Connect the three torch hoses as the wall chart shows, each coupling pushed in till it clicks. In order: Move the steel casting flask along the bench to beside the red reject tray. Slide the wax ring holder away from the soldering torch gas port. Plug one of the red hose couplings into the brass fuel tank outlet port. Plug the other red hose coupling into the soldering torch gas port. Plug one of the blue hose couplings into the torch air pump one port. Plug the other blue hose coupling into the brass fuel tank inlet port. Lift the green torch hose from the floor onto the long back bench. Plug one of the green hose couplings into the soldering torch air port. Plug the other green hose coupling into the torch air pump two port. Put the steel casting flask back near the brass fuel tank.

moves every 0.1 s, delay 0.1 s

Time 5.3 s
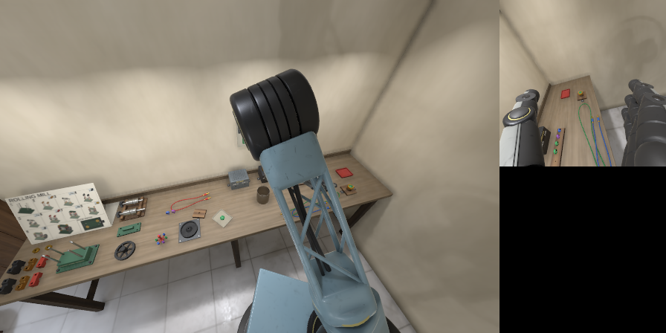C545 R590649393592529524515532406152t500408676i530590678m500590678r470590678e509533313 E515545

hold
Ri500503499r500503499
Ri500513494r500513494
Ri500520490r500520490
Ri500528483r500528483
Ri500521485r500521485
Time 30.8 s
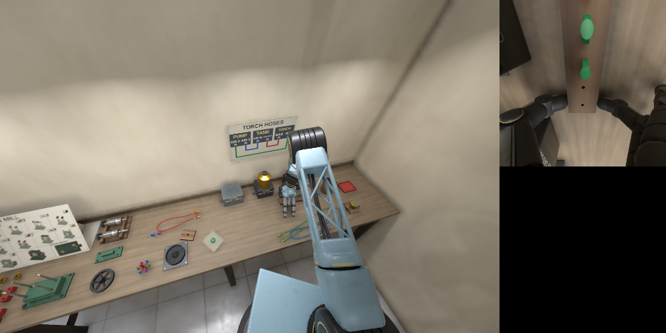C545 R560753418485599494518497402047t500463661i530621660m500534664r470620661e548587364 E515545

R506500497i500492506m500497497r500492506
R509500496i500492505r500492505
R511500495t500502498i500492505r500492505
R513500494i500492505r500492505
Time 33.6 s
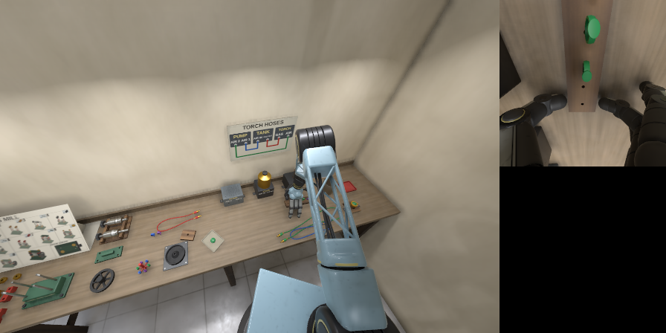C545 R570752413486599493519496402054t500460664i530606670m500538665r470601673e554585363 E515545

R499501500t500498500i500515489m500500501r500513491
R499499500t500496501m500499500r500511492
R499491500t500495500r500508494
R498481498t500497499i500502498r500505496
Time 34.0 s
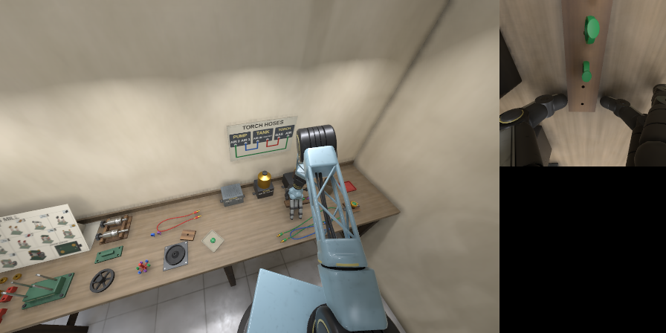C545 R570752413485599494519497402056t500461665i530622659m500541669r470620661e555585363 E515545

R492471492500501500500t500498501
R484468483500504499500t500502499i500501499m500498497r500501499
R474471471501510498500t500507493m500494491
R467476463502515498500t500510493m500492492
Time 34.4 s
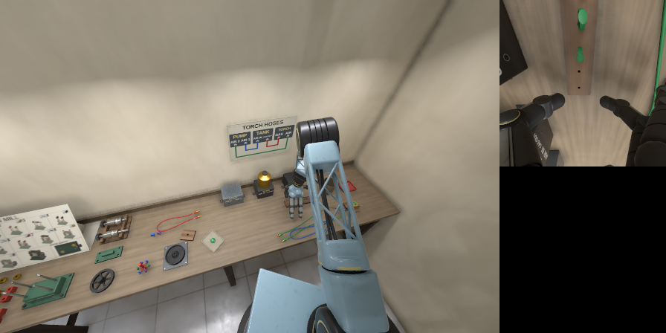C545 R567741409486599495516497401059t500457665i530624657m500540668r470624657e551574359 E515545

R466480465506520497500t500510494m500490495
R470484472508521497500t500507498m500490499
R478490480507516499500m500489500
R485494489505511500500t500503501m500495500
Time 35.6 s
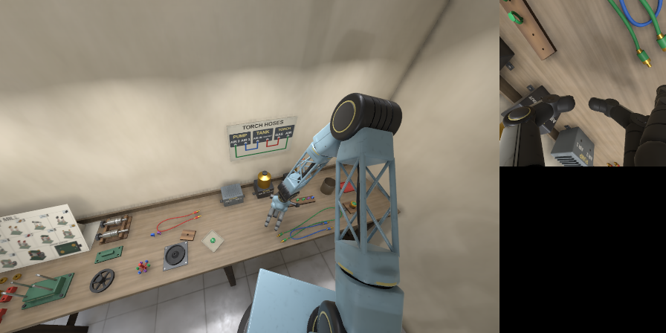C545 R542729389493597524464519409020t500475658i530624658m500519660r470622659e573553345 E515545

R489497495504507503500t500503500m500502500e527510501
R482497493506510505500r500505496e533516503
R472496490509515507500m500501500e542527506
R465494489509520510500r500503497e540535509
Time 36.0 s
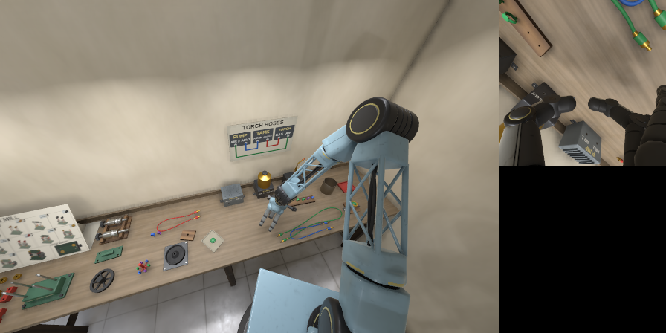C545 R537728387492595532452524416018t500477658i530625657m500519660r470622660e586558345 E515545

R460493489507521513500e531537511
R457494489503521515500e520535512
R457496490499521516500
R457496491497521515500
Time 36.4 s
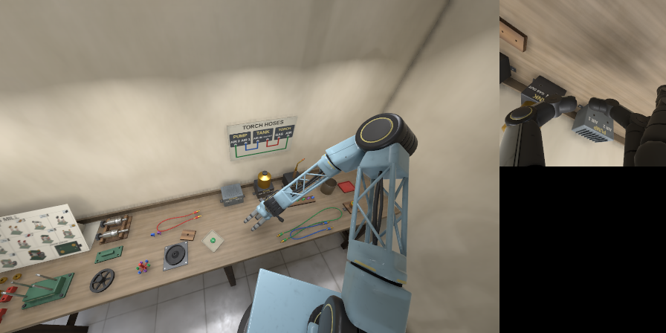C545 R520726383489590543425521437018t500478658i530625657m500520660r470625657e598572350 E515545

R456496492496520515500
R455497493495520515500e493526514
R456497493495520515500e489525514
R455497493495520515500
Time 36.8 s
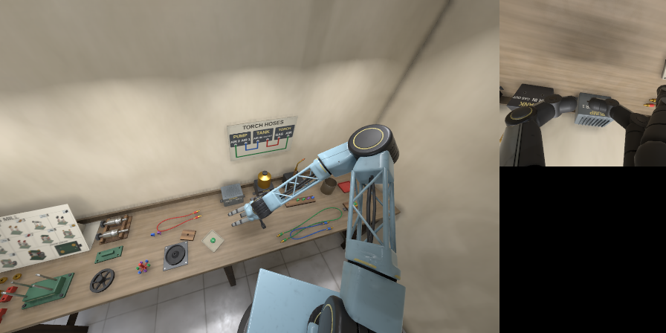C545 R501724380483589542407499464018t500478658i530625657m500520660r470625657e597584356 E515545

R455498494494521515500
R455498496493521514500
R455499497493520514500
R455499498492520512500
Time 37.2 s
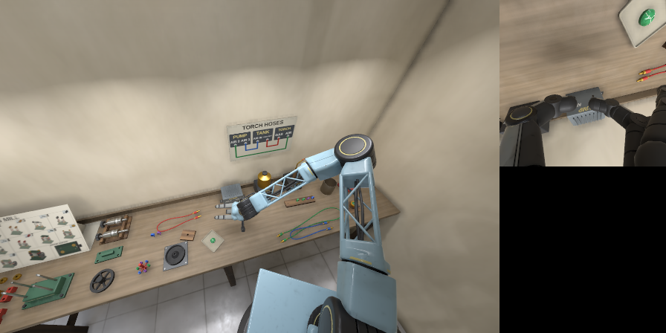C545 R481723377477588541403477496018t500478658i530625657m500520660r470625657e592598362 E515545

R456499499490521509500e473531512
R456500500488521505500e467526512
R457501502487521502500
R458501503487522499500
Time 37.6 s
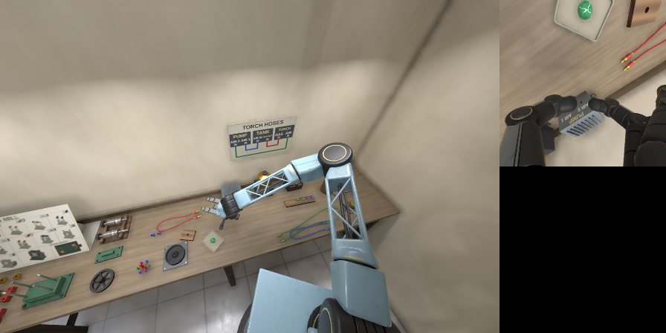C545 R462723377478591535411467530018t500478658i530625657m500520660r470625657e580611367 E515545

R459502504488522496500e444512506
R460502504490522494500e443515504
R461503505491522493500e440514501
R459503507493523492500e435510497
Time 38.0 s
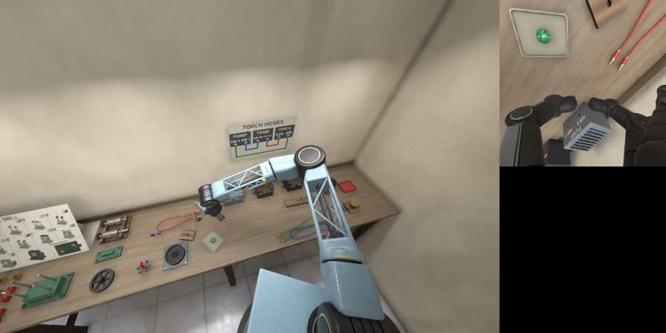C545 R444724379493597523426479563018t500478658i530625657m500520660r470625657e558616370 E515545

R456505508496523492500e432514493
R455506510498521494500e437516490
R457507511500516497500e444513488
R462506512502510499500
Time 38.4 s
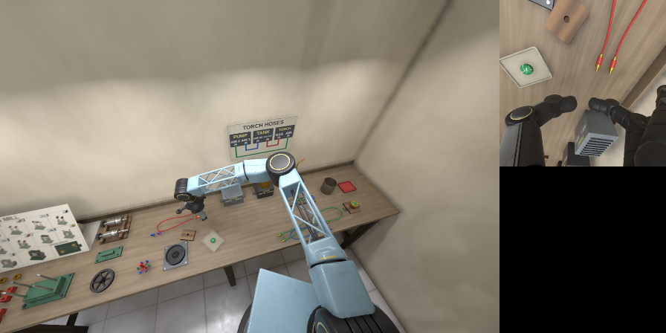C545 R426726382510598514450492586018t500478658i530625657m500520660r470625657e530623368 E515545

R468506511502506500500e467511490
R477505509
R484504508502500501500
R490502505
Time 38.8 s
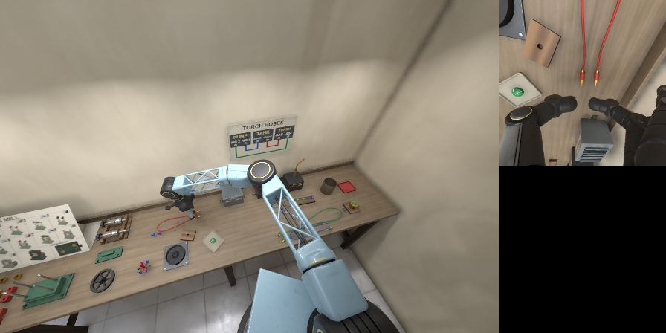C545 R412729386513598513460493591018t500478658i530625657m500520660r470625657e513628363 E515545

hold
hold
hold
hold
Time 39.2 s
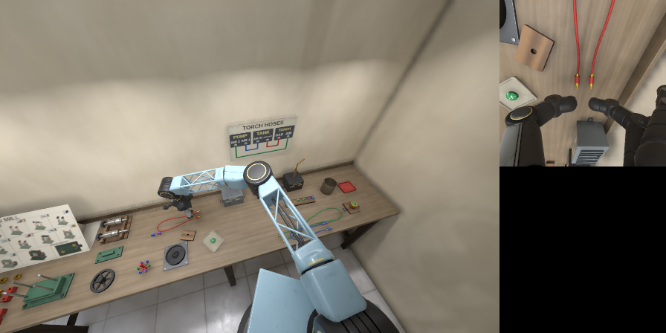C545 R409730388512598515459491591018t500478658i530625657m500520660r470625657e511629362 E515545

R499508499500502500500
R498517498500505500500
R496525496500508500500e492520496
R496527496500511500500
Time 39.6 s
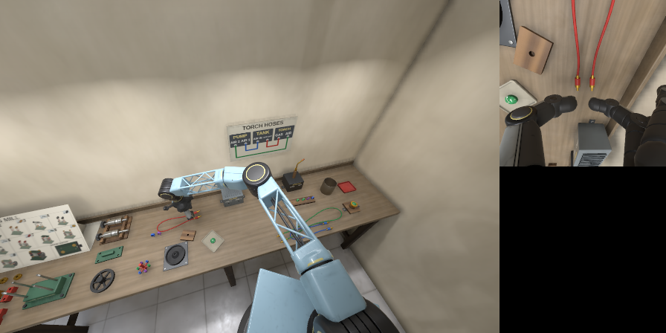C545 R409733387513598515462491592018t500478658i530625657m500520660r470625657e509631361 E515545

R497528496500511500500
R496525497500511500500
R498524497500509500500
R498521497500506500500e494516495
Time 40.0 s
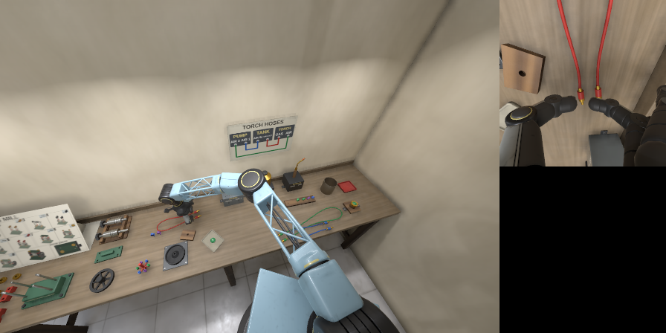C545 R407744386515598512478491597018t500478658i530625657m500520660r470625657e504638359 E515545

R499517499501503500500
R500514499
R500511500
R500507500500500501500
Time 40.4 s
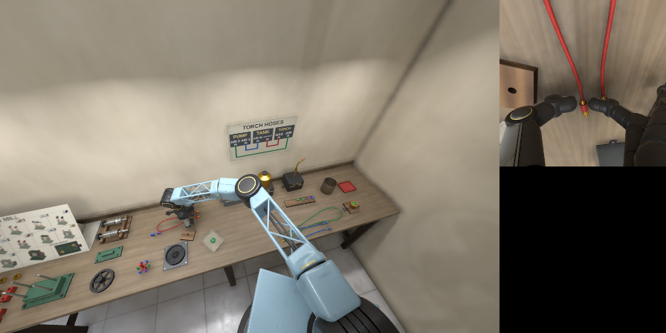C545 R407752385516598511484491598018t500478658i530625657m500520660r470625657e502643357 E515545

R500503500
hold
Rt500501500m500499500
Rt500504500m500495500
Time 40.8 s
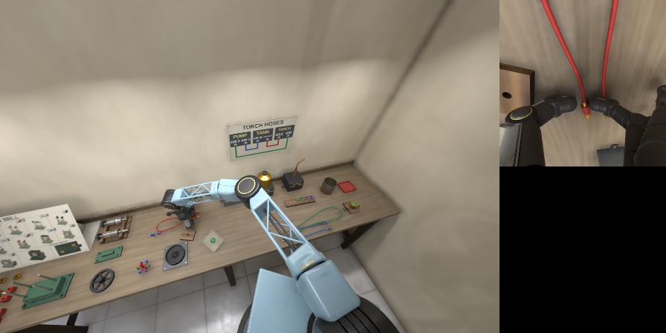C545 R406754385515598511484491598018t500478658i530625657m500520660r470625657e502644357 E515545

hold
Rt500504500m500495500
Rt500504500m500495500
Rm500495500
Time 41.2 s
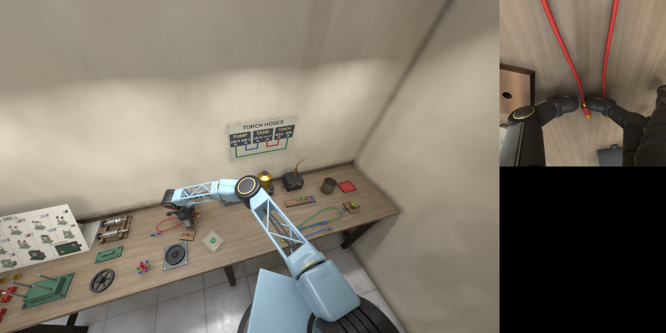C545 R406754385515598511484491598010t500482658i530625657m500515660r470625657e502644357 E515545

Rt500504500m500495500
Rt500504500m500495500
Rt500504500m500498500
Rt500502498i500499501m500495497r500499501
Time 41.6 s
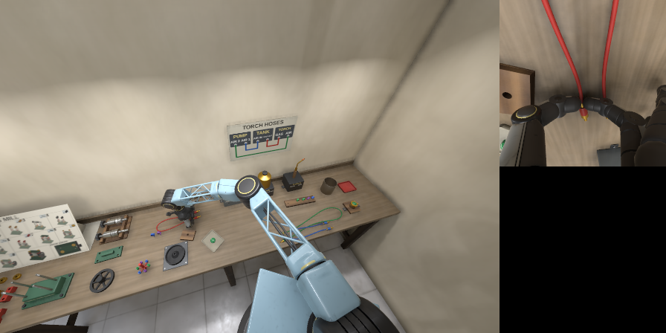C545 R406754385515598511484491598001t500486658i530625657m500510661r470625657e502644357 E515545

Rt500506496i500495505m500487493r500493506
Rt500510493i500493506m500481488
Rt500511493i500493506m500480487r500492506
Ri500492506r500492506
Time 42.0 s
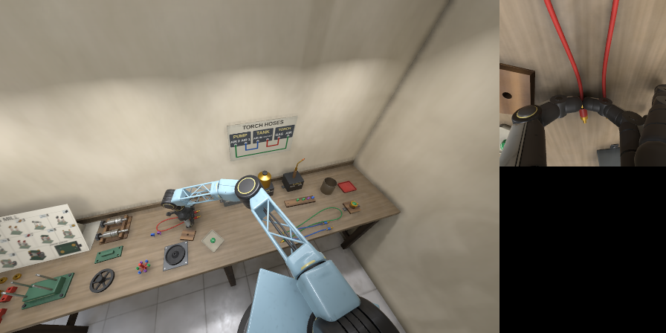C545 R406754385515598511484491598000t500487658i530621660m500509661r470620661e502644357 E515545

Rt500511493i500492506r500492506
Ri500492506r500492505
Rt500508496i500492505m500485491r500492505
Ri500493504m500486491r500493504
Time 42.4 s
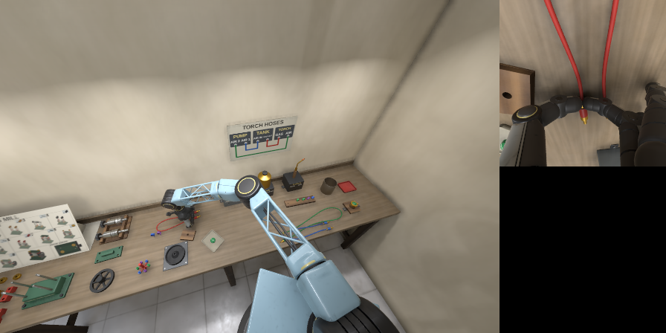C545 R406754385515598511484491598000t500487657i530612667m500509661r470611668e502644357 E515545

Rt500505497i500500499m500491493r500501500
Rt500499499i500506496m500500497r500512492
Rt500495500i500510493m500506499r500517488
Rt500494501i500514490m500507500r500514489
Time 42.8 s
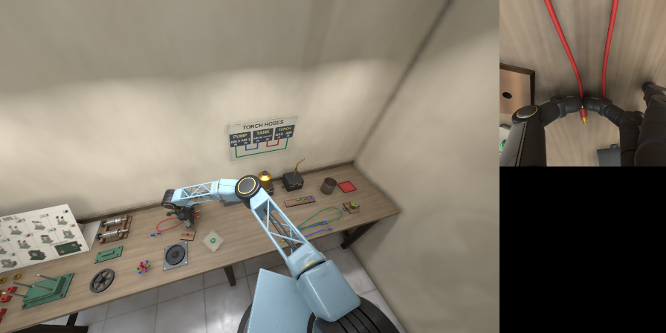C545 R406754385515598512484491598000t500487657i530610668m500510660r470610668e502644357 E515545

Ri500511491m500507501r500508493
Ri500507494m500503500
Rt500499500r500502498
Rt500499500i500504496m500501500
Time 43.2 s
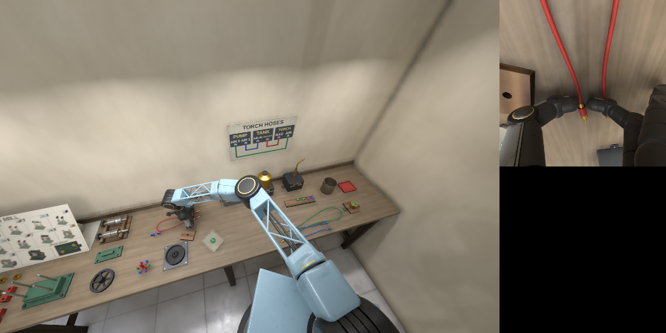C545 R406754385515598511484491598012t500481658i530622660m500517660r470624658e502644357 E515545

R500496499t500497500m500503500
R500493499
R501494500i500504496
hold
